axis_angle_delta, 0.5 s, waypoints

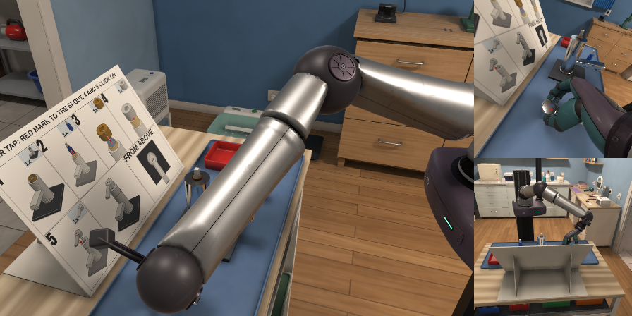R 652 192 51, 40 -9 -91, -21 -98 0, 30, tips 15 22 124, 25 68 126, 6 67 125, -10 43 56, -22 42 51. Base. Camera 478 631 614, 7 -83 -56, -100 -8 0

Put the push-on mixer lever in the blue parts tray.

position: 0.2 0.7 -2.1; rotation: 0.54 -0.68 0.50 0.3; gripper: 1.6; thumb: 0.3 2.2 -0.6; index: -0.2 -1.4 -0.4; middle: 0.0 -0.9 -0.3; ring: 0.0 0.0 0.0; little: 0.1 -0.1 0.1
base: 0.0 0.0 0.0
